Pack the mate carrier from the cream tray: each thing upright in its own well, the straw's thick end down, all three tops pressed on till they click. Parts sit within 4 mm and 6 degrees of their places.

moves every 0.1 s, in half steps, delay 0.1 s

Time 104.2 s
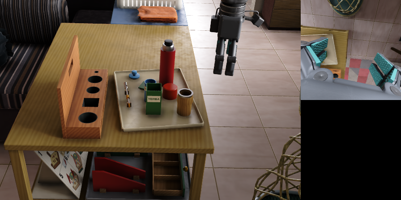C534 R554625487500600500482500402112e566549605

hold
Re490516502
Re479538507
Re471552507
Re469556507
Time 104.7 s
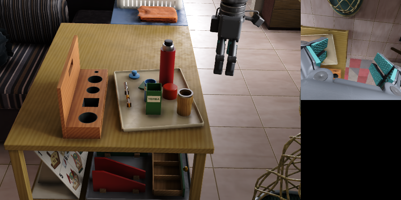C534 R554625487500600500482500402112e562556606

Re470556505
Re472558503
Re475556500
hold
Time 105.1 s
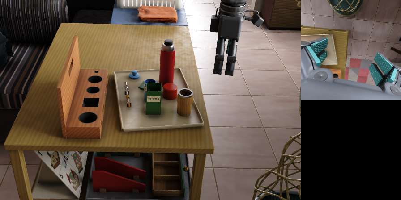C534 R554625487500600499482499402112e556568607

hold
hold
hold
hold
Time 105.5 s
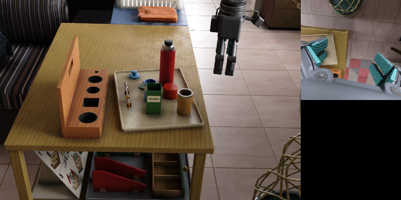C534 R554625487500600500482500402112e556569607

R496506515500502500500
R490514535500506500500
R483522556500518500500
R477528567500530500500e513518563
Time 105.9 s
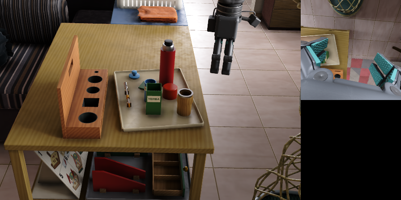C534 R552628494500600500475499403112e557570614

R475530568500534500500
R477530565500536500500
R478532563502536500500
R478534561502536500500
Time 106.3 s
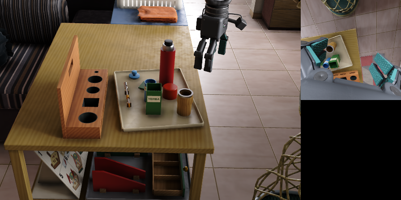C534 R547635509500600499450499414112e561574628

R478536561500536500500
R480538560500536500470
R479540559500536500500
R481544556502536500500
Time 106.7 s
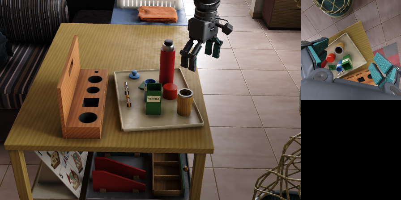C534 R542644522500600499427499431091e566577640

R482548554502536500500e517524543
R482550552500536500500e516528541
R483554547500536500500e515526536
R486558543500536502500e513524530
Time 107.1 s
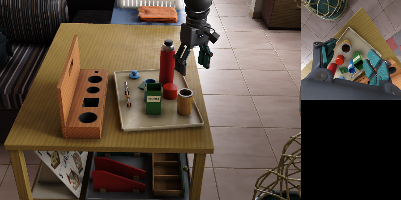C534 R537655534500600499411500454082e569583649

R488562534500536500500e507528521
R491562529502534500500e505526519
R493562522502528500500e498530511
R497560513500520500500e498526509
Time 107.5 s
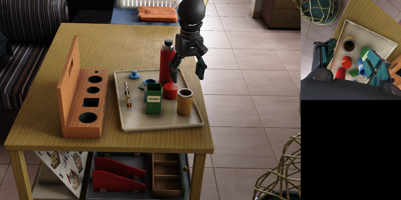C534 R535669541501600500402501478082e570589653

R497546505500512502500e497518505
R499528502e496514501
R500514500
hold
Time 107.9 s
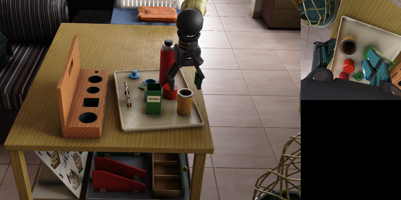C534 R535677542500600500401500484082e570592653

hold
hold
hold
R506514499
R510530498
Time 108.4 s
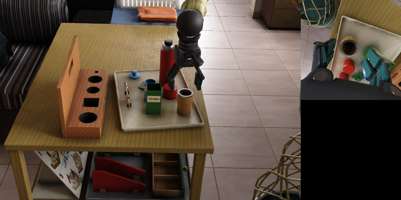C534 R535678542500600500401500483082e569593653

R507544496
R503548497
R502540500
R502526500
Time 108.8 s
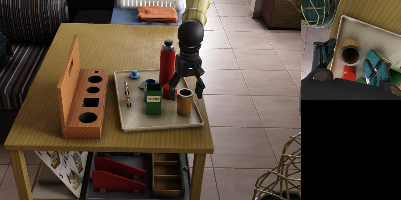C534 R536688541500600500401500483082e568597652

hold
R500502500
R500500500500500500469
hold
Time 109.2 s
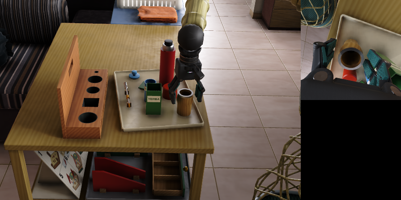C534 R536689541500600500401500483078e568598652

hold
hold
hold
hold
R500478500500500500494
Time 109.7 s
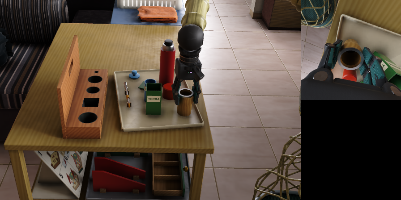C534 R536689541500600500401500483055e568598652

R500454500e507482504
R496426501500502500500
R490406502500506500500
R474402510500514500500
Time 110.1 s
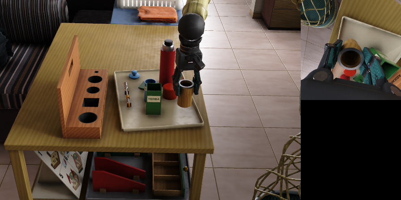C534 R535674542500600500401500485055e570590654

R455410519500522500500
R433432529500528498500e514476505
R416452535500530500500e507490502
R407474539500530500500e500498498
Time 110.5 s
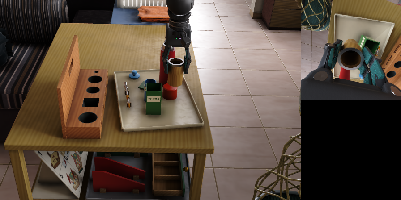C534 R521659548501600499400501505055e573584655

R403486542500530502500e495502495
R403498542500530502500
R401502542502530501500
R401506540502530501500
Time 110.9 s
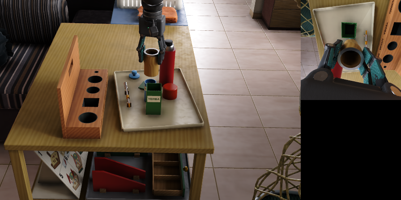C534 R500657557501600499404501528055e571585653

R403508540500530502500
R403510542500530502500
R401512542500530502500
R403518540502530501500e471524466
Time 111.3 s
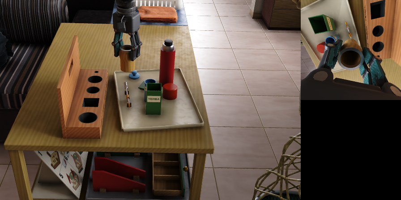C534 R478659566501600499413502550055e566588646

R405524539503530503500
R407534539501528504500
R414542537500526502500
R434552526502520501500
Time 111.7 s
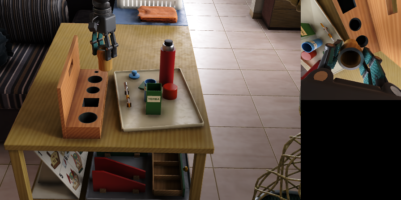C534 R457665575501600498426502567055e559595638

R458556514503512503500
R479546507
R495532503
R500516500500500500500
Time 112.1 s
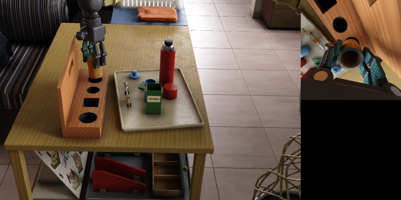C534 R451675578500600499430500571055e556601634

hold
hold
R502500500
hold
hold
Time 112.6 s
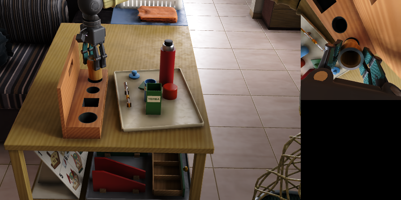C534 R451676578500600499430501571055e556601634

R498502500
R496506501
R496514501
R498520500
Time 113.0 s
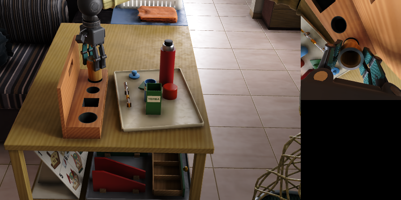C534 R451678578500600499430501571055e556602633

R500524500
R502528500
R501530498
R500528498
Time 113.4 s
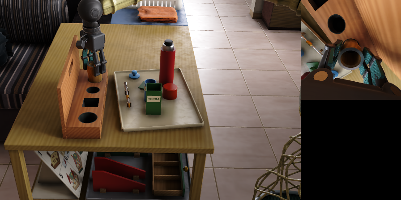C534 R451684578500600499430501571055e555605633

R500524500
R502518500
hold
hold
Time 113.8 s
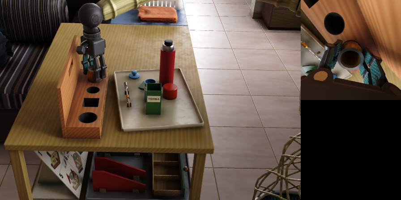C534 R451688578500600499430500571055e555607633

R500504498500500500517
hold
hold
hold
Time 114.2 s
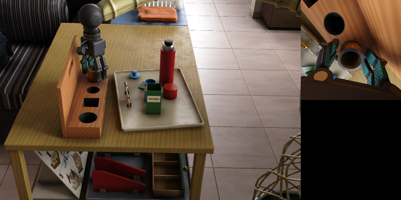C534 R451688578500600499430501571072e555607633

hold
hold
hold
R500478500
R502454501
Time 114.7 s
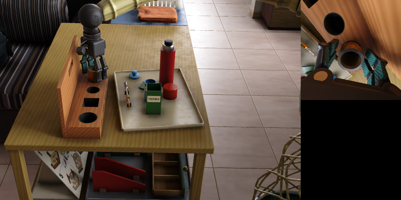C534 R451688578500600499430501571072e555606633

R515426503500506500500
R534414504500514500500
R558416509500524500500
R579432514500532500500
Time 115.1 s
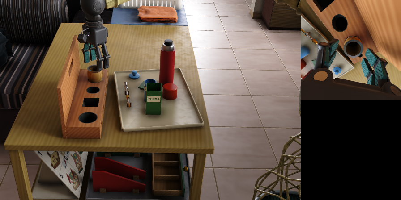C534 R456672579499600499436500576072e561595640

R593446517500538498500
R599456517500540498511e558462570
R601462519500538498500e562468569
R603466518500538498500e563468565
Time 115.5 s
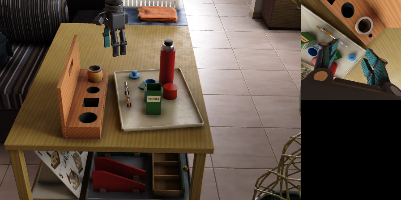C534 R476660582499600500460500591082e574586656

R605470518499538496500e564470561
R605474518499538496500e565472556
R605476518500538498500e569476555
R605476518500536498500e568480552
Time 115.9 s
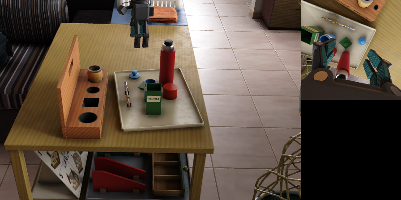C534 R499654587499600499487500599083e589579670

R594482516499530496500e560486543
R577486512501524496500e550490535
R556492509501514498500
R536494506
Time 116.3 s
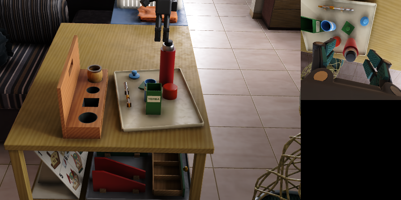C534 R518650590499600500508500600083e601577678

R519498504500502498500
hold
hold
hold
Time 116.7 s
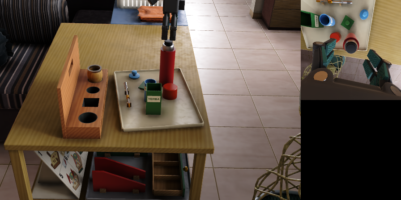C534 R521649591499600499510501600083e602577679

R500516500
R500536500
R500560500
R500572500
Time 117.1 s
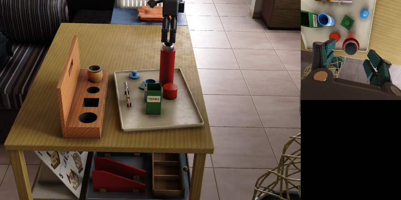C534 R521655591499600500510501600083e601579679

R500568500
R501558498
R501540498e490522500
R501526498
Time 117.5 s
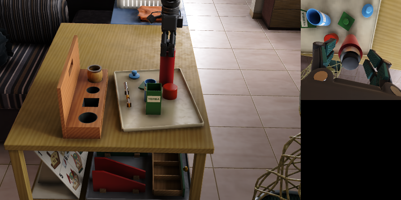C534 R521669591500600499510501600083e598585679

R500512500
hold
hold
R500500500500500500468
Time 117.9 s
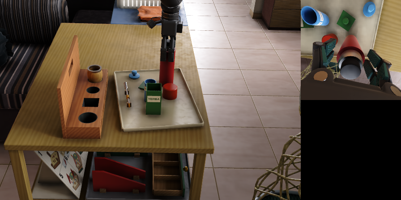C534 R521671591499600499510501600083e598586679

hold
hold
hold
hold
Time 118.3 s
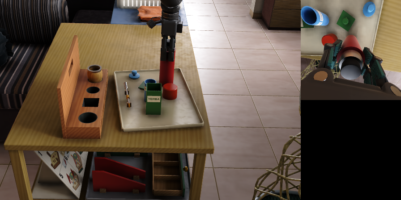C534 R521671591499600499510501600056e598586679

hold
R501500498502500500491
hold
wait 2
R500500500
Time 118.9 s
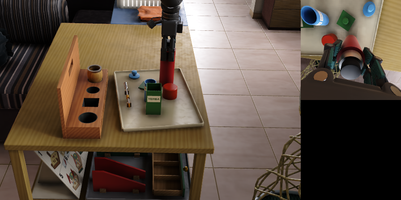C534 R521671591499600500510500600056e598585679

hold
hold
R500478498500500500500
R500452498
R494422491
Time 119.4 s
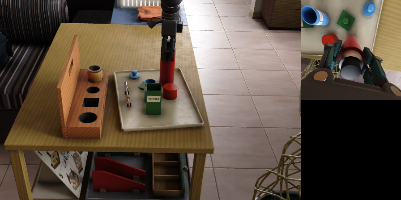C534 R521669591500600500510500600056e599583679

R485404481500502500500
R466412461500506500500e475462465
R447432441500508500500e450470446
R433454428500510500500e434474431
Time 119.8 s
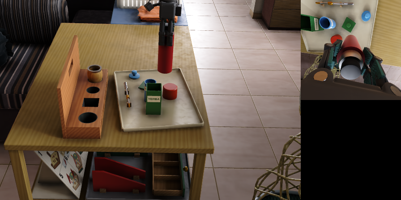C534 R516650585500600499513501599056e594575672

R430466422500510502500e430476424
R429476418500510502500e432484422
R427484419500510502500
R425492419500510502500
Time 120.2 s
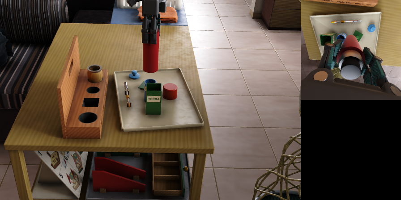C534 R500644568500600500520500598056e578571654

R426496417500512502500
R426498417499512502500
R427500419499510502500
R427502419500510502500
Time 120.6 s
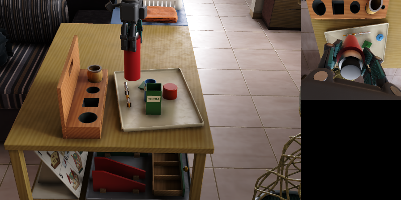C534 R484643550500600500529500596056e565572633

R427506419500512502500
R427510419500512502500
R427514419499510502500
R428522423499510502500
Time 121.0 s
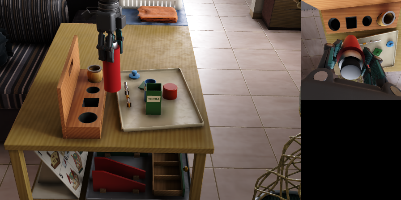C534 R468645531501600500537500593056e553576610

R433530428501510504500
R447542441501508504500
R463546459
R481542482
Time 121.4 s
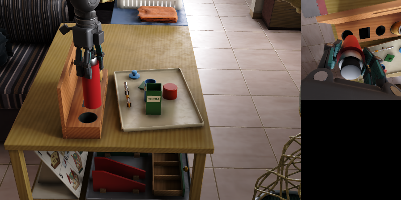C534 R454653517500600500542500591056e547585591

R493532496
R499516502
hold
hold
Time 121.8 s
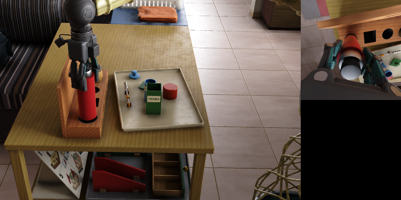C534 R453659515499600499542501591056e546588590

hold
R500502500
R500506500
R500510500
R500514500
